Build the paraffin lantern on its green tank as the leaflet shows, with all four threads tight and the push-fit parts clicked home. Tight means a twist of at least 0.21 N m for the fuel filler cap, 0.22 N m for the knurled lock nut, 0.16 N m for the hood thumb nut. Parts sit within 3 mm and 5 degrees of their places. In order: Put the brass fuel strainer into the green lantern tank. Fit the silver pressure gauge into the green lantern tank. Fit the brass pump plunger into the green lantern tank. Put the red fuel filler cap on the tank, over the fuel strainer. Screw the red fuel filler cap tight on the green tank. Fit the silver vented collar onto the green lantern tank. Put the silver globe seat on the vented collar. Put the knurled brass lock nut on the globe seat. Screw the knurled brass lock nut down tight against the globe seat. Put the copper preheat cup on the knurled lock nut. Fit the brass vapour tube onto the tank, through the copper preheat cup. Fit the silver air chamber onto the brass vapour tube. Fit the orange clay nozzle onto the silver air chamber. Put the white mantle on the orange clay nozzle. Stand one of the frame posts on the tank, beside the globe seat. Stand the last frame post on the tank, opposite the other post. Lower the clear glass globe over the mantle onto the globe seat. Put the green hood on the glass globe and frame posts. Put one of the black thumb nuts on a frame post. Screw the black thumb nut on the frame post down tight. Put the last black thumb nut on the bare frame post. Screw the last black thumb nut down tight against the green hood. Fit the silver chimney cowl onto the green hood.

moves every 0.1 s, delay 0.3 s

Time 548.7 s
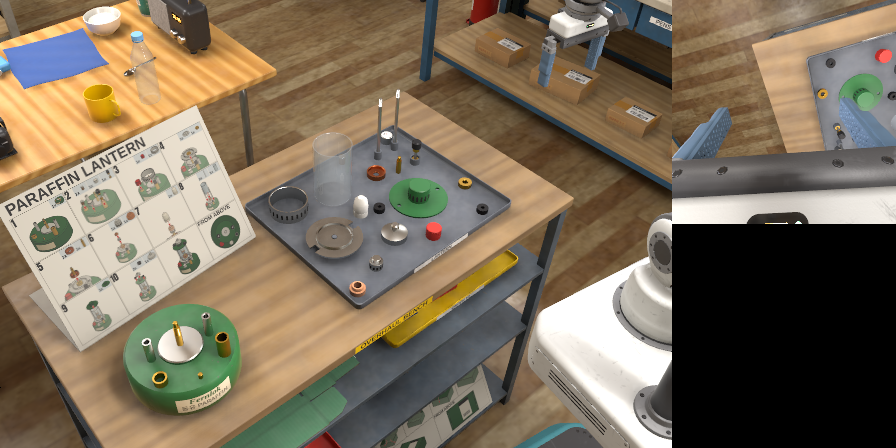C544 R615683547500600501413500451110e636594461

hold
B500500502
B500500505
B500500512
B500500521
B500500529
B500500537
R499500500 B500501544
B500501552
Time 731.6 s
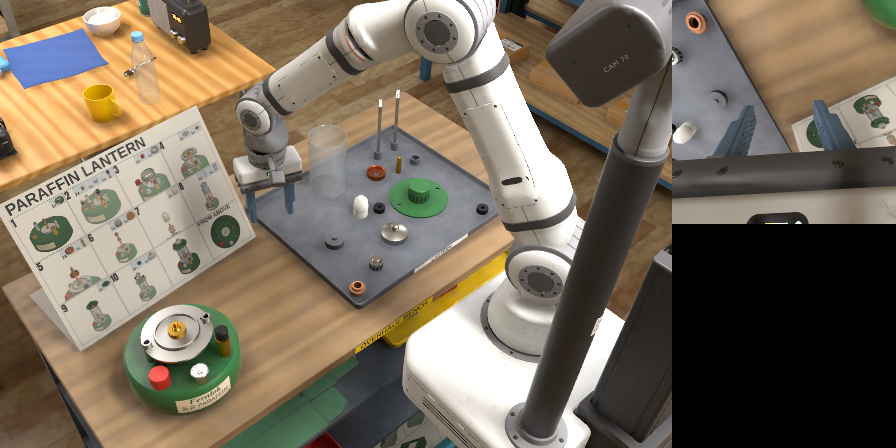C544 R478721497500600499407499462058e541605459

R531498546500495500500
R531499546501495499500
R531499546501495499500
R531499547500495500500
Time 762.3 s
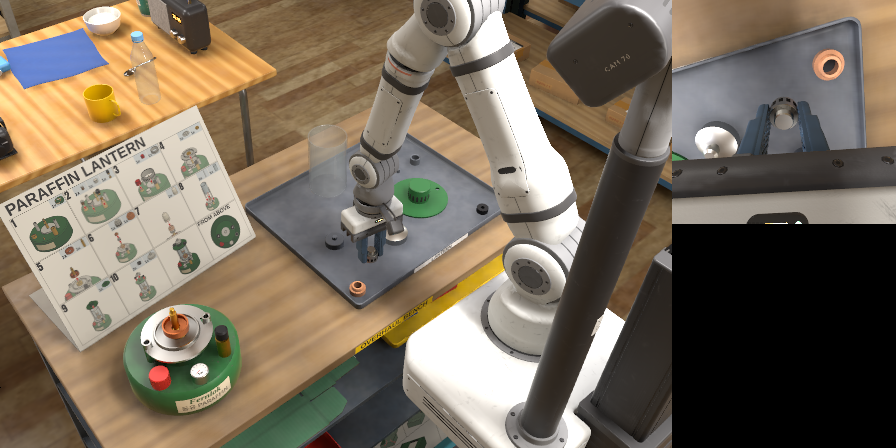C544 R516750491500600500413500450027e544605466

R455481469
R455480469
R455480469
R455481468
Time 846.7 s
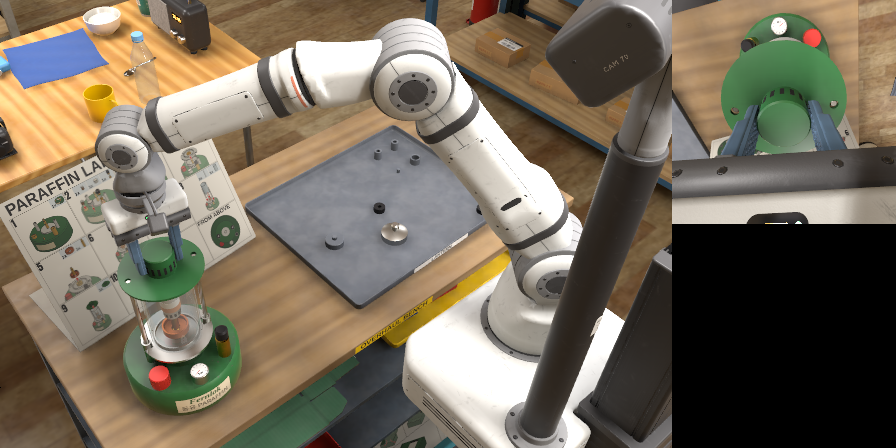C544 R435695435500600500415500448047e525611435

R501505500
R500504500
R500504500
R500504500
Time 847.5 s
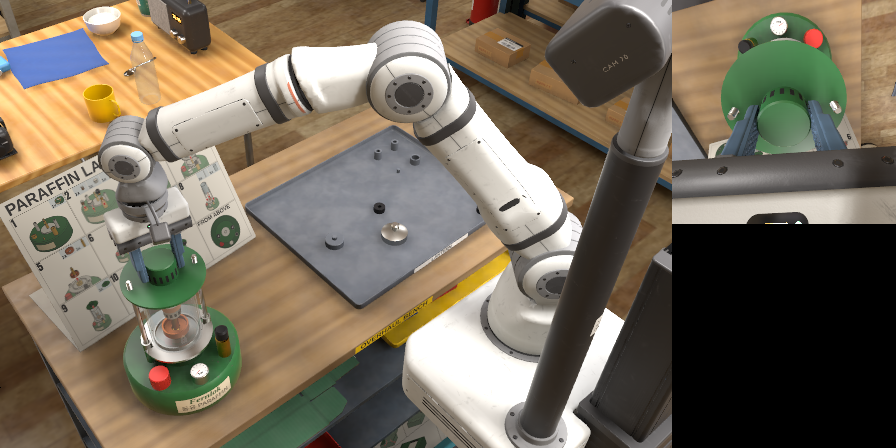C544 R435699435500600500415500448047e524612435

R500500500500500500500
hold
hold
hold
R500500500500500500510
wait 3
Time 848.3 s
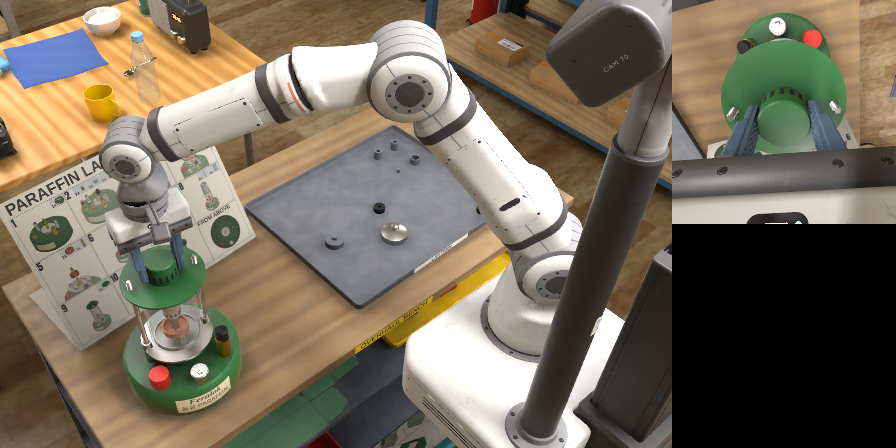C544 R435699435500600499415499448047e524612435

hold
hold
R500491500501500499500
R501480500
R501467500
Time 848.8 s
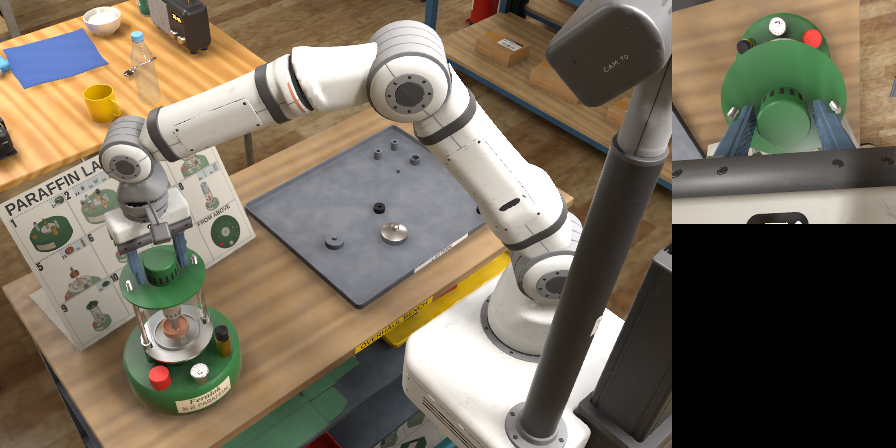C544 R435699435500600499415499448057e524612435

R503459503
R511458513
R520466523500498500482
R527486531500493500500
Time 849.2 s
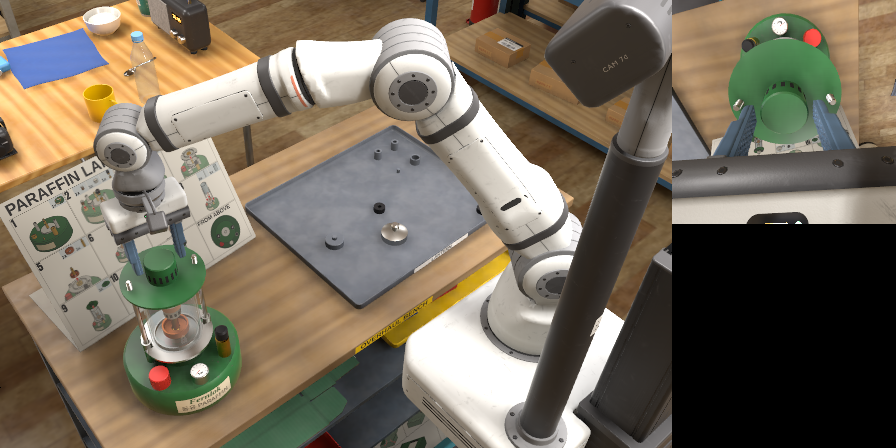C544 R436689435500600500415500448057e527610435

R529507533500487500500
R530521535500486499500
R532526536500488499500
R534528537500490500500
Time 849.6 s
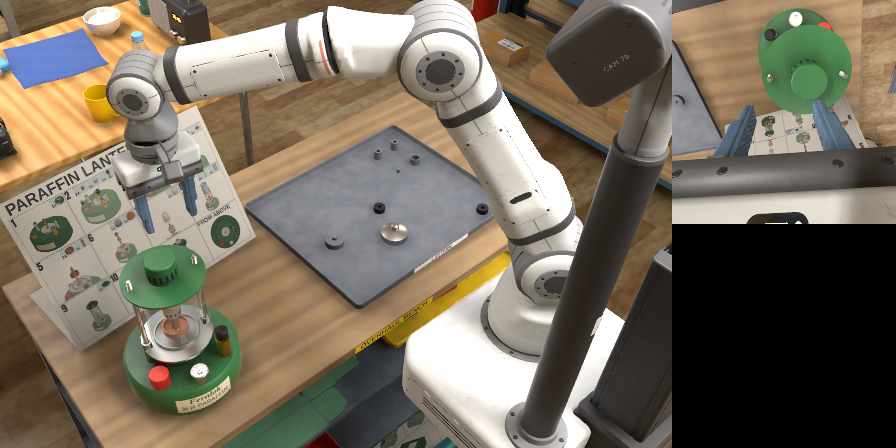C544 R446680446500600500420500440045e537604439

R534529537500490500500
R533528538500490500500
R532528538500490500500
R533528537500490500500
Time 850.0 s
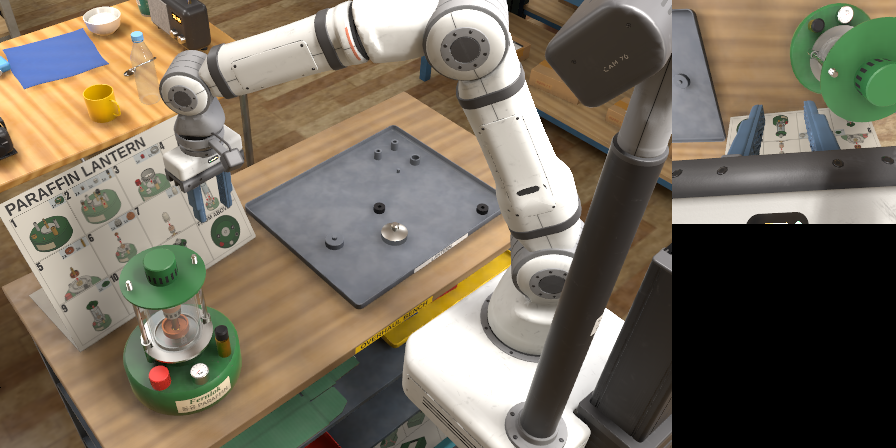C544 R460692462500600500431500428039e545600444

R533528537501490499500
R533528537501490499500
R533529537500489500500
R533529537500489500500
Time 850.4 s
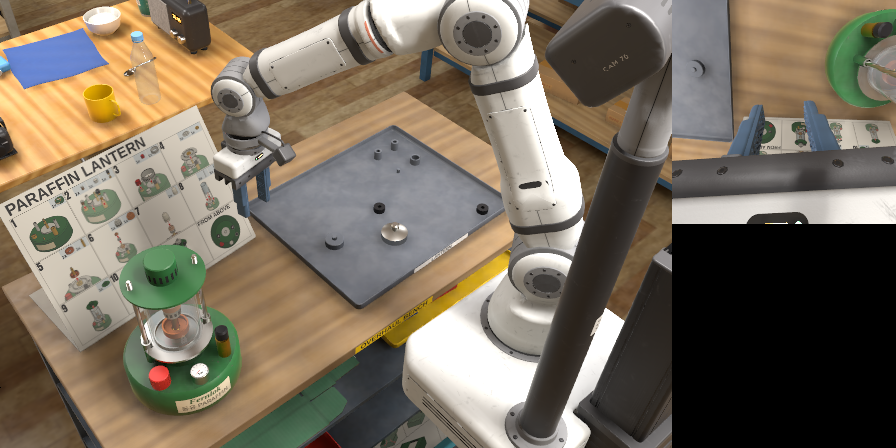C544 R474704478500600500442500418039e549599449

R533528537500490500500
R533528537501490500500
R533528538501490500500
R533528538501490500500
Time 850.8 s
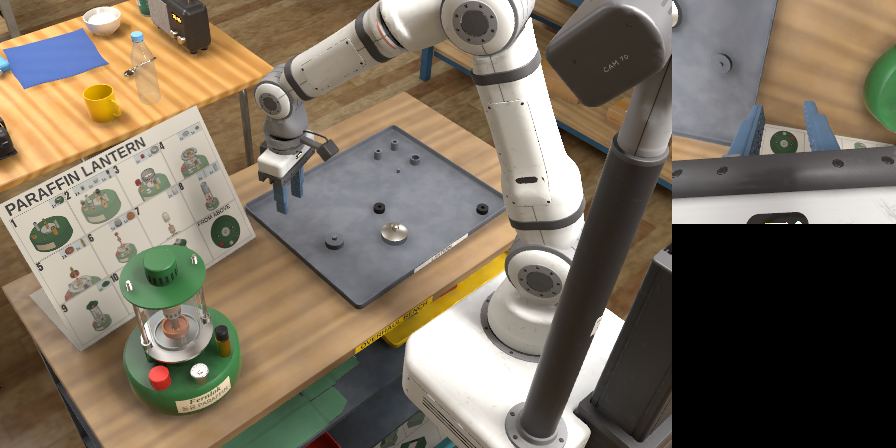C544 R487716493500600499456500410039e550600456

R532528537500490500500
R533529537500490499500
R533528537501490499500
R532528538501490500500
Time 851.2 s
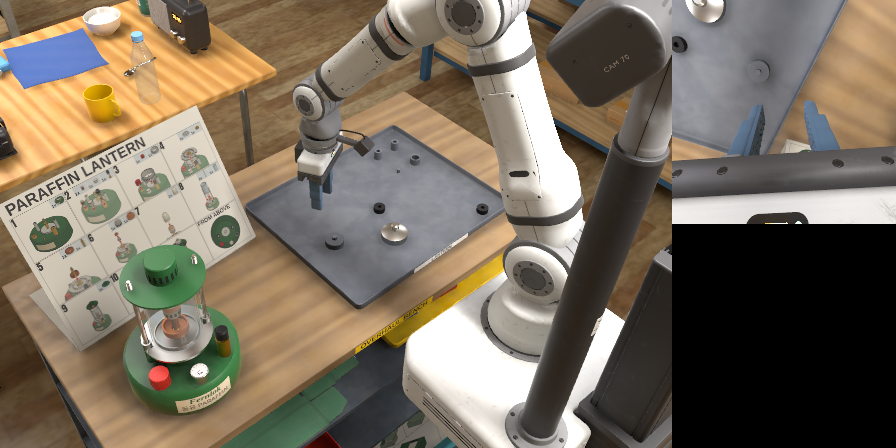C544 R500727507500600500468500405039e550603466

R532528538501490500500
R532528538501490500500
R531528536500490500500
R527525530500491500500
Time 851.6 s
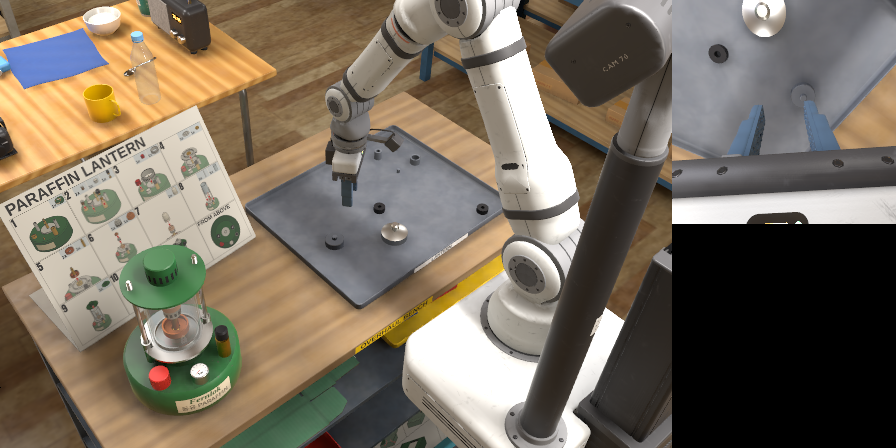C544 R515740525501600500484500401039e550608479

R521521524501493500500
R512517514
R505515506
R501509501
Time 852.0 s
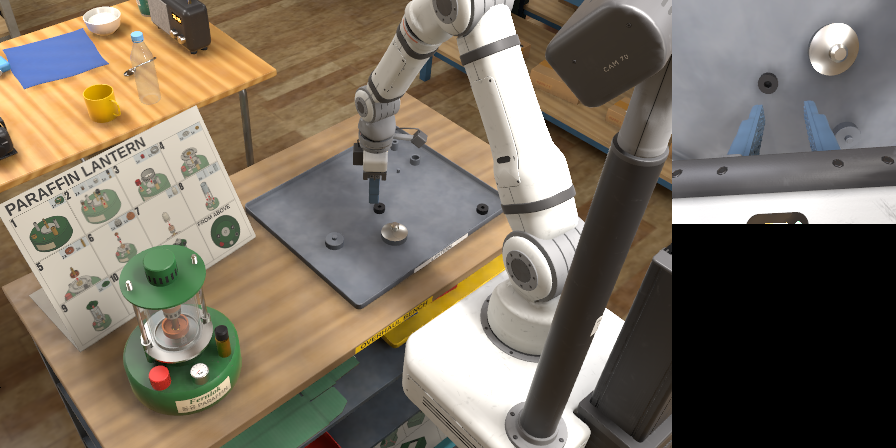C544 R526750537500600500496500400039e553615492

R500503500
hold
hold
R498504499
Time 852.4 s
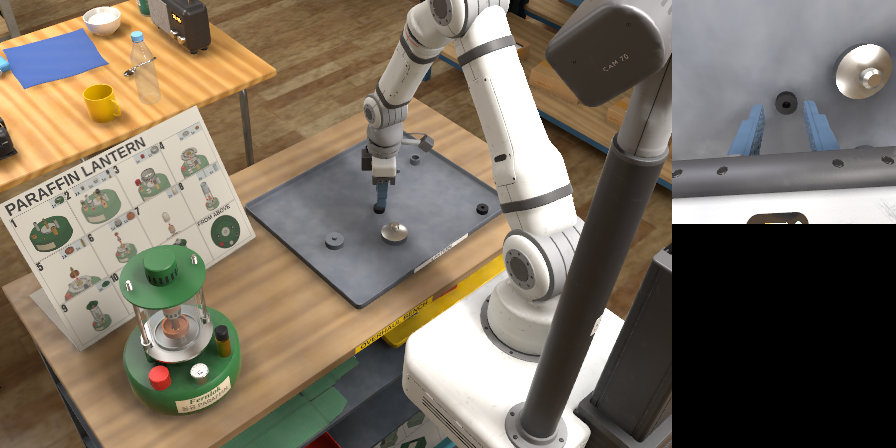C544 R528755539501600501497501400039e552618495

R497508498499500500500
R498511498
R499512500
R500511500
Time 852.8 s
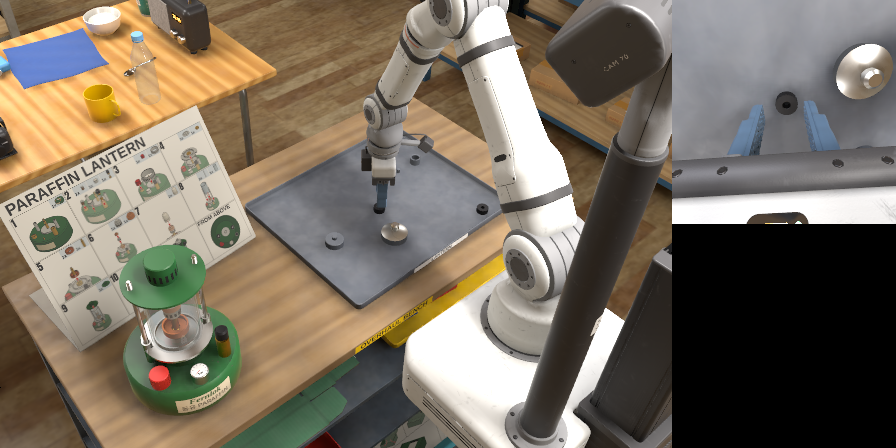C544 R528756539501600501497501400039e551619495

R500509500
hold
hold
hold
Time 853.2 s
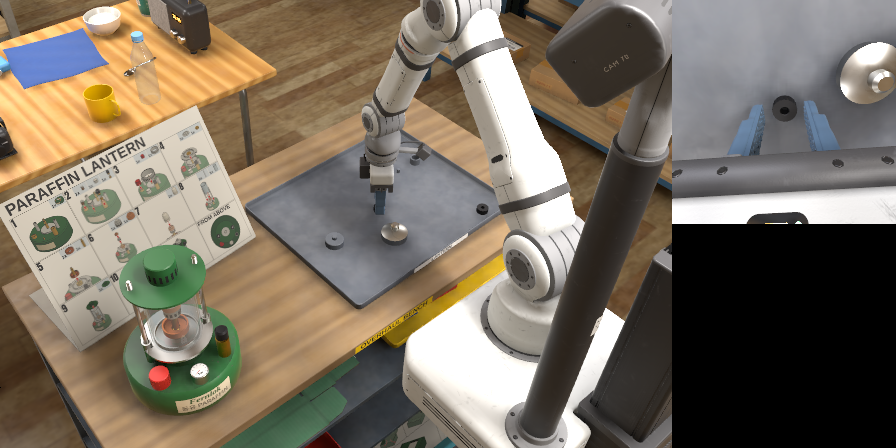C544 R527761539501600500497500400039e550622498

R500500500500500500461
hold
hold
hold
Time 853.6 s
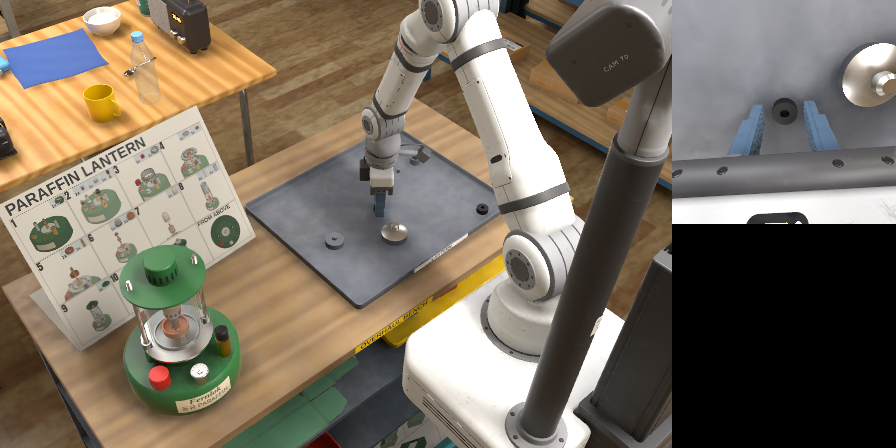C544 R527762539501600500497500400039e550622498

hold
hold
hold
hold
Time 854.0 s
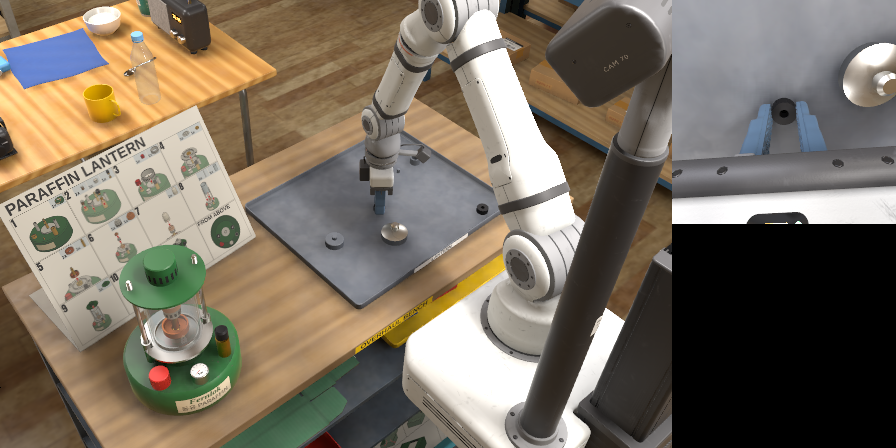C544 R527762539501600500497500400023e549622498

R500489499
R499478498
R494468492
R488464487500499500500
R481466480500494500500
R476472474500489500500
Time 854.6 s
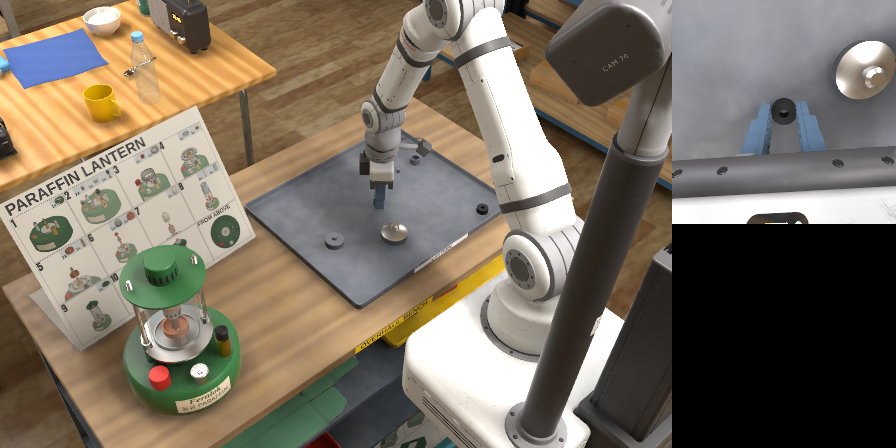C544 R526754537500600500497500400023e551617493

R471476468500487500500
R468476465499488500500
R466476463499488500500
R466476463499488500500
